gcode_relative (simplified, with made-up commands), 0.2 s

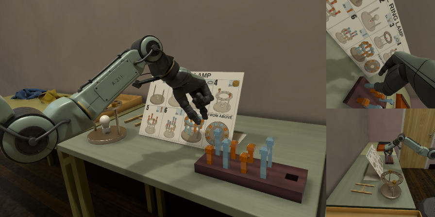R 795 -40 148, 12 -43 -89, 96 27 0, 14, tips 19 33 148, 21 79 150, 8 52 90, -13 48 80. Base. Camera 297 -530 397, 56 77 -29, 79 -61 -9

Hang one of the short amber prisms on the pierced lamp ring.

G91 G1 X14.5 Y-43.8 Z-6.5 A-2.2 B-0.5 C0.5 S13.4
